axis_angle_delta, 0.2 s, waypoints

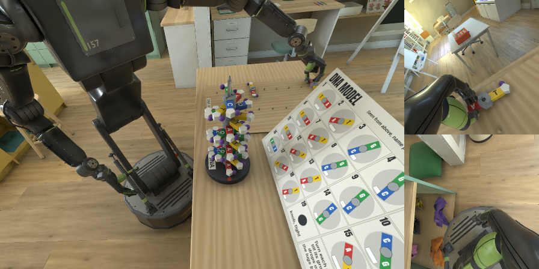R 121 -143 546, 10 87 -48, 43 -47 -77, 96, tips 15 -12 123, 21 106 124, 4 106 125, -13 107 122, -28 104 102. L 481 697 824, 7 -5 -100, -69 -72 -1, 11, tips 15 -34 124, 24 -60 125, 6 -60 125, -10 -40 63, -21 -39 57. Base. Camera 713 -194 1307, -54 45 -71, 69 71 -8

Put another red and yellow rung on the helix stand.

right position: 0.0 0.0 0.0
left position: 0.0 -0.1 1.8; gripper: 0.0; thumb: 0.2 -1.8 -0.7; index: -0.2 1.1 -0.4; middle: -0.1 1.0 -0.4; ring: 0.0 0.0 -0.2; little: 0.1 0.0 -0.1
base: 0.0 0.0 0.0
